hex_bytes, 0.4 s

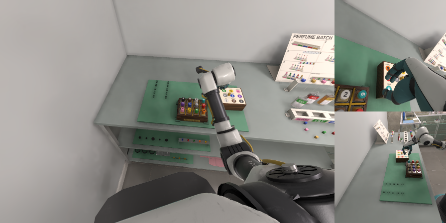R 254 536 536, 1 100 2, 47 -2 88, 22, tips 15 29 125, 24 65 125, 6 66 126, -10 40 66, -22 39 59. Base. Camera 673, 0 80 60, 100 0 0

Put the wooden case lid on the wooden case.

6B098A8518197FBBA7C5B800800800800800800800800800800800800800800800800800800
